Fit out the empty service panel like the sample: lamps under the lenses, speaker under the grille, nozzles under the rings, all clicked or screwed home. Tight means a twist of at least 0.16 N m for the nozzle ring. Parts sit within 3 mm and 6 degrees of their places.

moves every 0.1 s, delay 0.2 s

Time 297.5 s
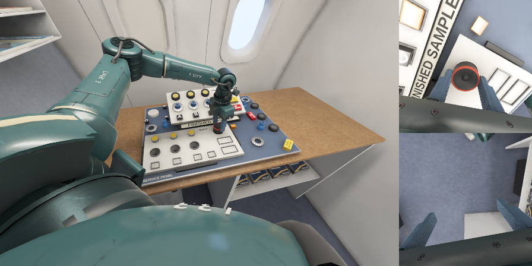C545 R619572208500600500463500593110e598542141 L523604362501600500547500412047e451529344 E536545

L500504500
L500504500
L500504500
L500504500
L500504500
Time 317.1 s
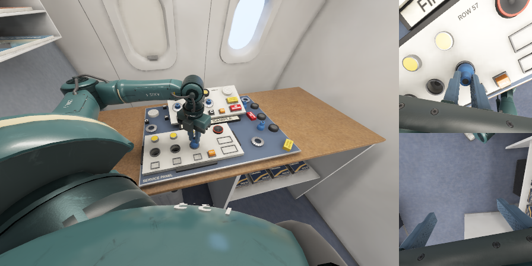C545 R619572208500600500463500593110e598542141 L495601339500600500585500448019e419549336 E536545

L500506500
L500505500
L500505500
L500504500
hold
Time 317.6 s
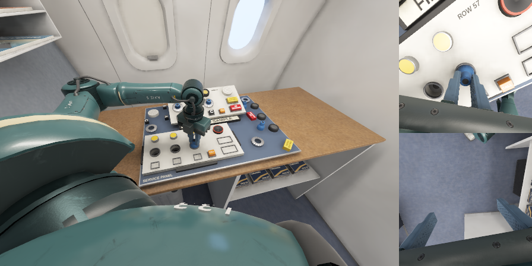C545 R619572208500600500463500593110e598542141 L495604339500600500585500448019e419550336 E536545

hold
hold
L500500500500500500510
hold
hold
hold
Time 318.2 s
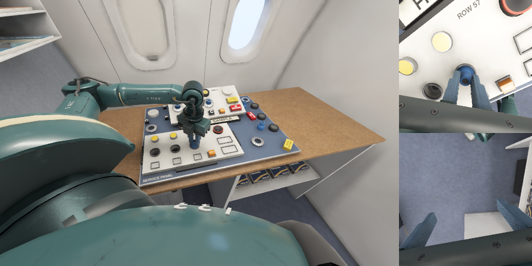C545 R619572208500600500463500593110e598542141 L495604339500600500585500448029e419550336 E536545

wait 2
L500493500500500500537
L502487500
L510484501
L521486502500498500500
L536488505500492500500
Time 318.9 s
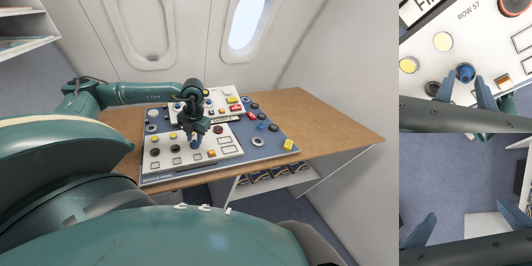C545 R619572208500600500463500593110e598542141 L496601339500600500585500448044e421549337 E536545

L548490506500487500500e547501517
L553492506501484500500e554501515
L553494506501482500500e553500511
L551497506500480500500
L549498506500480499500
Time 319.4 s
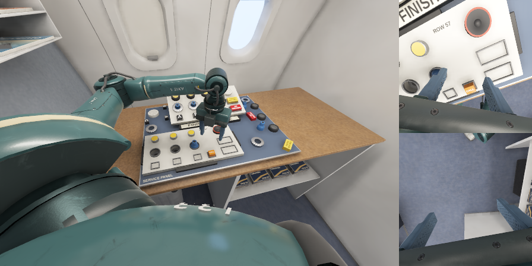C545 R619572208500600500463500593110e598542141 L518596342500600500594500465066e445550344 E536545

L547499506501481499500
L548501506500481499500
L551504506500481500500
L551506506501482500500
L546509505501485499500
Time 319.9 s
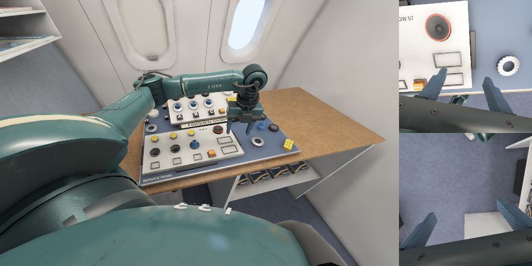C545 R619572208500600500463500593110e598542141 L544595344500600499600500501066e471550343 E536545

L539512505501488499500
L526512504500493499500
L515510502500497499500
L506506501
L503503500
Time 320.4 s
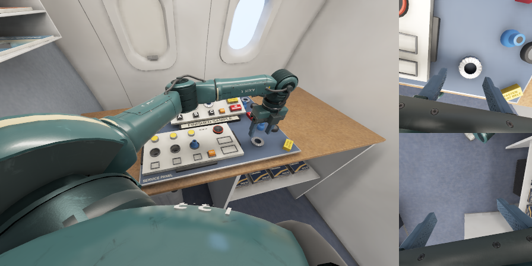C545 R619572208500600500463500593110e598542141 L564600346500600499598500522066e489551337 E536545

hold
hold
hold
L500507501500499500500
L500515501
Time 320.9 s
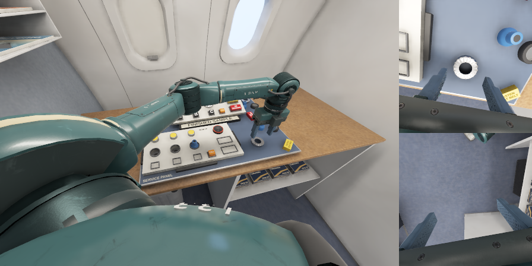C545 R619572208500600500463500593110e598542141 L565601346501600499597499522066e489551337 E536545

L499522501
L499523500
L500519500
L500512500
L500506500
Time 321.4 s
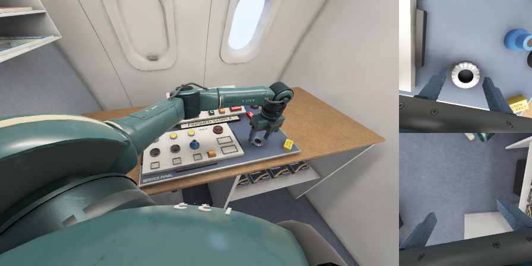C545 R619572208500600500463500593110e598542141 L565611346501600499597499523066e489555336 E536545

hold
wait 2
L500499500500500500460
L500499500500500500460
L500500500500500500460
L500500500500500500460
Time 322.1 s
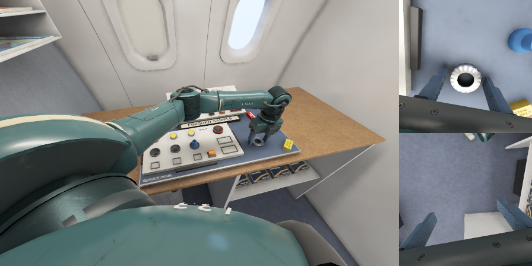C545 R619572208500600500463500593110e598542141 L565612346501600499597499523061e489556336 E536545

L500500500500500500490
L500500500500500500490
L500500500500500500490
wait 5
L499494500
L495487500500499500500
L482480498500496500500
L467478496500493500500
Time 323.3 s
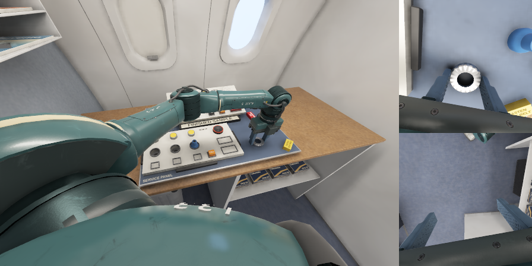C545 R619572208500600500463500593110e598542141 L564611346501600499597499523052e488555336 E536545

L454479495500488501500
L449483494499484501500
L449487493499481500500
L451490493499481501500
L452492494499481501500
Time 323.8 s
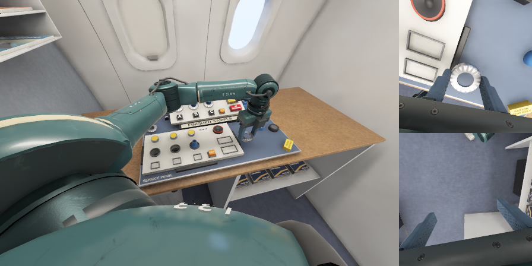C545 R619572208500600500463500593110e598542141 L544600345501600500591499542052e466553343 E536545

L453493494499481501500
L453495494500481500500
L452496494500481500500
L450498494500482501500
L451500494499484501500
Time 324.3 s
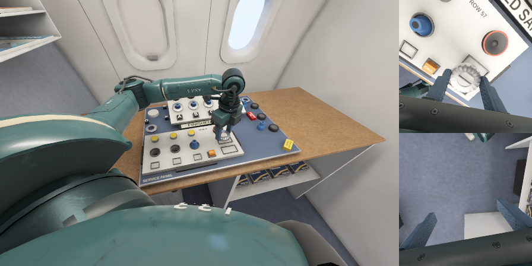C545 R619572208500600500463500593110e598542141 L519597342501600500571499570052e441552343 E536545

L458502495499488501500
L467503496500492500500
L479505497500495500500
L488506499
L495505500
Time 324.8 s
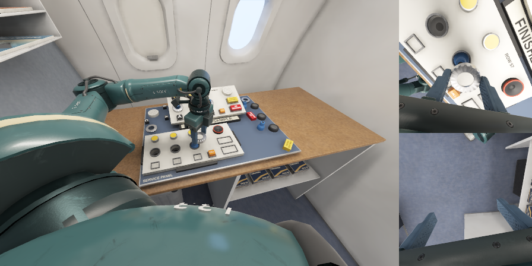C545 R619572208500600500463500593110e598542141 L498597339501600500553499585052e421550336 E536545

hold
hold
L500500501
hold
hold
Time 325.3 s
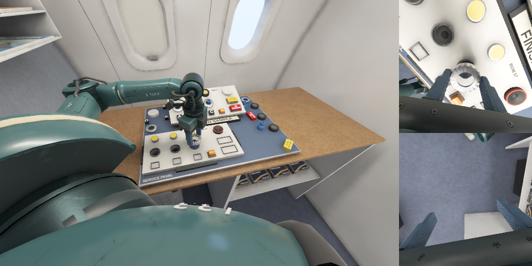C545 R619572208500600500463500593110e598542141 L496599339501600500552500585052e420550336 E536545

L500503500
L499507500
L499510500
L499512500
L500511500
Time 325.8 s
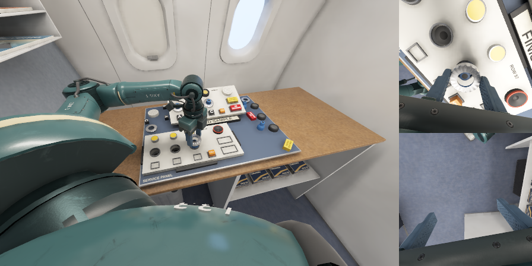C545 R619572208500600500463500593110e598542141 L495601340501600500552500585052e419551335 E536545

L500510500
L500507500
L500505500
L500504500
L500503500
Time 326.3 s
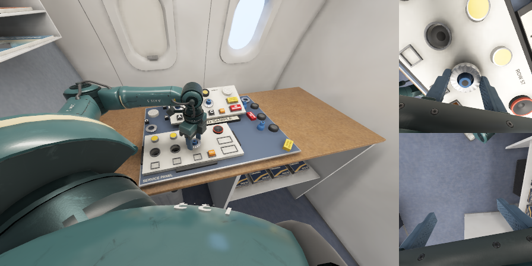C545 R619572208500600500463500593110e598542141 L495606340501600500552500585052e419552335 E536545

hold
L500502500
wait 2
L500502500500517500500
L500502500500535500500
L500502500500549500500e500496501
L500502500500557500500
